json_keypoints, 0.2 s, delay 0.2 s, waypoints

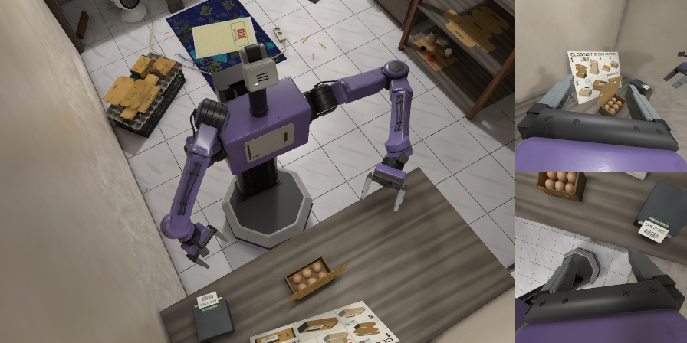R 400 -341 215, 30 30 -91, 50 -86 -12, 94. L 519 196 314, 65 -76 -7, -76 -65 1, 94. Base. Camera 805 -271 1480, -43 13 -89, 42 90 -7
{"right": {"points": [364.3, -377.6, 323.6, 372.1, -292.4, 221.9, 428.5, -390.5, 208.0]}, "left": {"points": [441.7, 287.3, 322.3, 476.1, 159.3, 314.2, 562.8, 233.3, 313.4]}, "base": [0.0, 0.0, 0.000]}

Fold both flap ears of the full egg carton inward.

{"right": {"points": [365.4, -376.7, 322.9, 373.2, -291.6, 221.2, 429.6, -389.7, 207.4]}, "left": {"points": [442.6, 289.1, 322.3, 477.0, 161.1, 314.2, 563.6, 235.2, 313.4]}, "base": [-0.2, 0.0, -0.043]}
